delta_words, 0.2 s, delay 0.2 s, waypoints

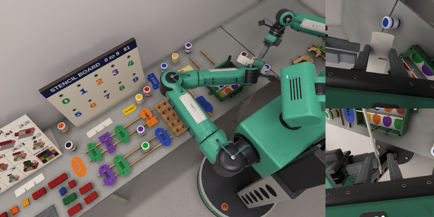R 457 1002 792, -36 82 -44, 53 57 62, 30. L 443 1035 742, 48 61 63, -34 79 -50, 39. Base. Camera 1221, -6 89 45, 100 7 0

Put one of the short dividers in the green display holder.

R right 0 L right 21 up 4 tipaway 4 cw 4 close 10 B500500500
